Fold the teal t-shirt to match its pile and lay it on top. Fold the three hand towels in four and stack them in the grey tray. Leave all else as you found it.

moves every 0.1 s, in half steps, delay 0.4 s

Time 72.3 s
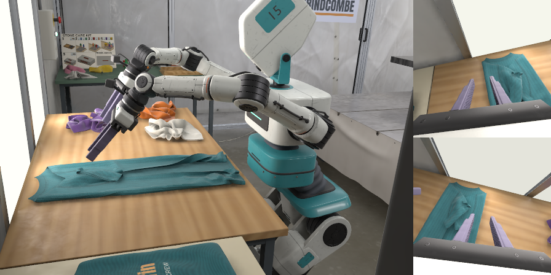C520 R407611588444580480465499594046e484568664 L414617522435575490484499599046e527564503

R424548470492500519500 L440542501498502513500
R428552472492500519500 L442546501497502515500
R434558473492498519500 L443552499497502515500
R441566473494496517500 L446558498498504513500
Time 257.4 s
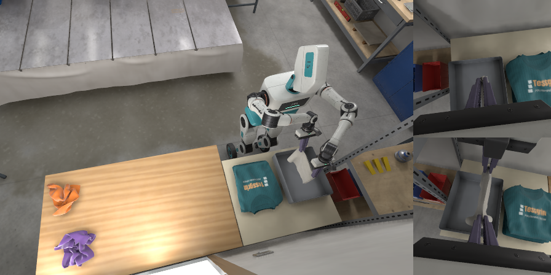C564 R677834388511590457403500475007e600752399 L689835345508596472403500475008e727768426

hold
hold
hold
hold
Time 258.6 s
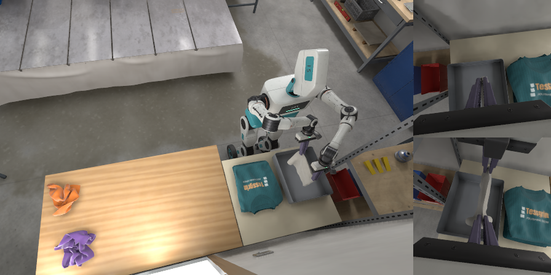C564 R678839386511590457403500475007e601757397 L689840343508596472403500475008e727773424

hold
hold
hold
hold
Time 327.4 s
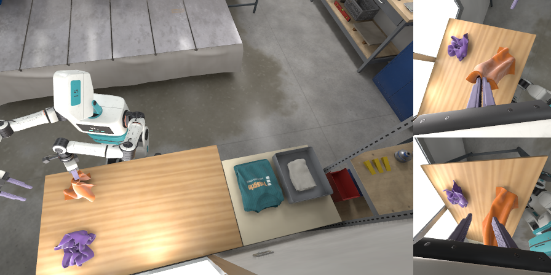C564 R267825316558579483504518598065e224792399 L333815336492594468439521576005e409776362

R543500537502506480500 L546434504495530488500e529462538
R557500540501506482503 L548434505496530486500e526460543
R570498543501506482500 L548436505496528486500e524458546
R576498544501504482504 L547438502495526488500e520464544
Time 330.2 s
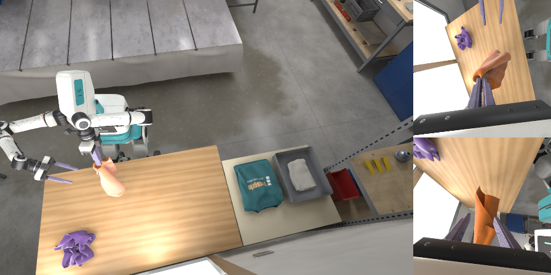C564 R331823340587549492505508600069e219802397 L385770344503593463491537592005e434751404

R497500501
L497500498
R497500501
hold
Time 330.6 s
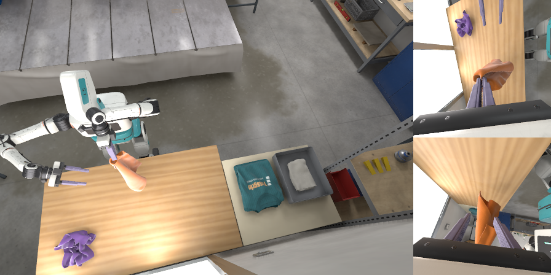C564 R345823339587550503492508599069e227802381 L399770350508593464479537590005e440751415

hold
hold
hold
hold
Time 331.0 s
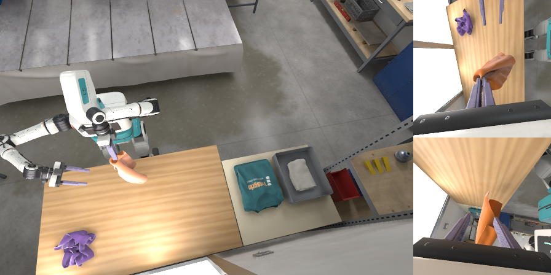C564 R344823339587549503492508599069e226802381 L398771350508593464479537590005e439751415

hold
hold
hold
hold
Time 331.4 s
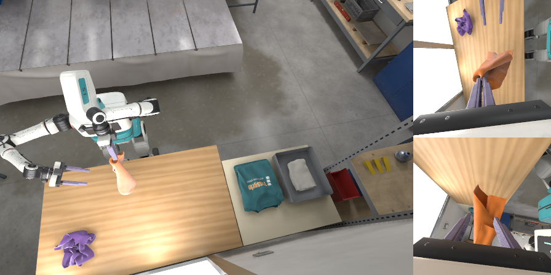C564 R344823339587549503492508599069e226802381 L398771350508593464479537590005e439751415

R500498500 L500498500
R500490500e500490500 L500490500e500490500
R500474500e500474500 L500474500e500474500
R500458500e500462500 L500458500e497460501
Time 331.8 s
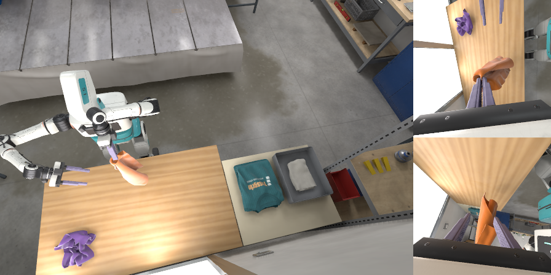C564 R344823339587549503492508599069e226802381 L398771350508593464479537590005e439751415

R500452500e500456500 L499450502e496456500
R500452500e500456500 L500450500e496456500
R500458500e500458500 L500458500e498458499
R500470500e499462502 L500470500e506462501
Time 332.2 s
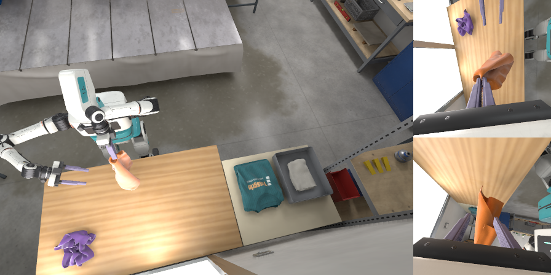C564 R344817339587549503492508599069e226797381 L398765349508593464479537590005e439746415

Re499478502 Le509478501
L500498500
hold
R500498500
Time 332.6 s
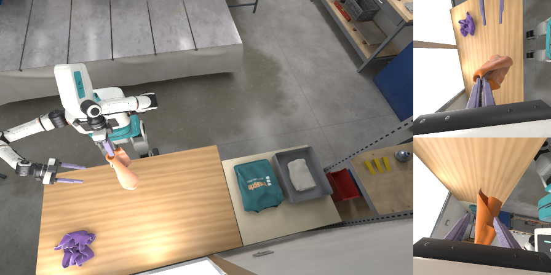C564 R344808339587549503492508599069e226788381 L398756350508593464479537590005e439736415

hold
hold
hold
hold
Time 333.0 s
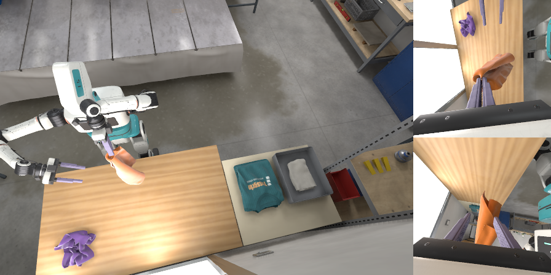C564 R344808339587549503492508599069e226787381 L398756349508593464479537590005e439736415

hold
hold
hold
hold
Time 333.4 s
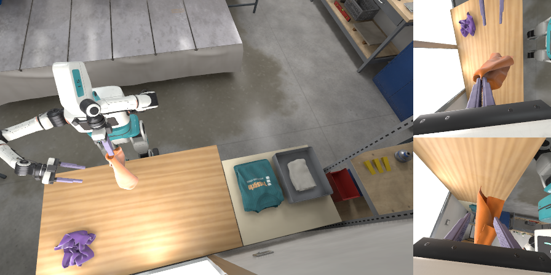C564 R344808339587549503492508599069e226787381 L398756350508593464479537590005e439736415

hold
hold
hold
hold
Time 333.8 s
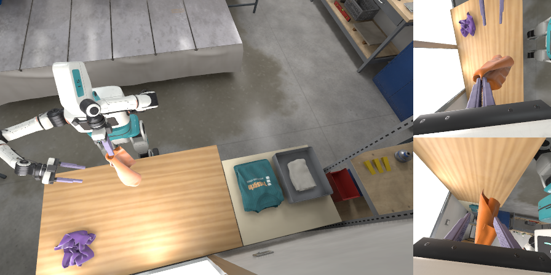C564 R344808339587549503492508599069e226787381 L398756350508593464479537590005e439736415

hold
hold
hold
hold
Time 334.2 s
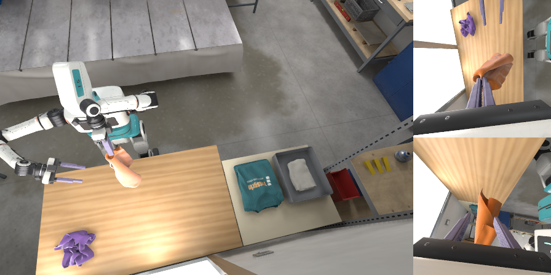C564 R344808339587549503492508599069e226787381 L398756350508593464479537590005e439736415

hold
hold
hold
hold
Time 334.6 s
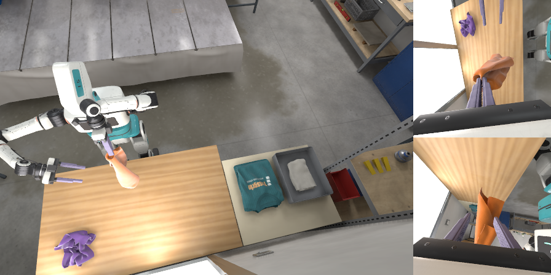C564 R344808339587549503492508599069e226787381 L398756350508593464479537590005e439736415

hold
hold
hold
hold
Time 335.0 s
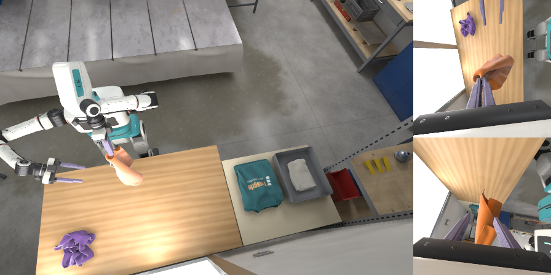C564 R344808339587549503492508599069e226787381 L398755350508593464479537590005e439736415

hold
hold
hold
hold
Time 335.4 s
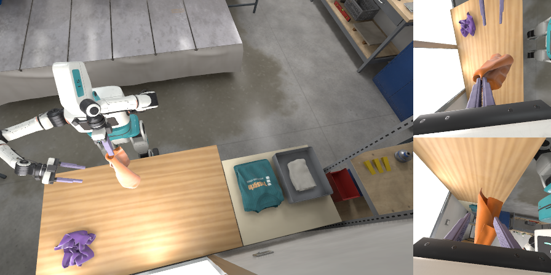C564 R344808339587549503492508599069e226787381 L398755350508593464479537590005e439736415

hold
hold
hold
hold
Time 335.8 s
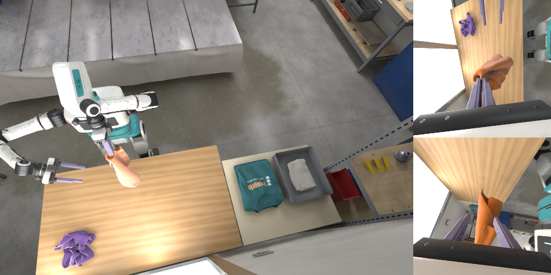C564 R344808339587549503492508599069e226787381 L398755350508593464479537590005e439736415

hold
hold
hold
hold
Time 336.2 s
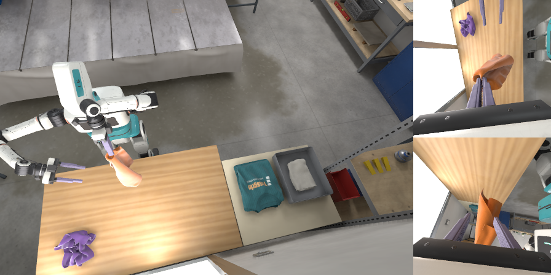C564 R344808339587549503492508599069e226787381 L398755350508593464479537590005e439736415

hold
hold
hold
hold
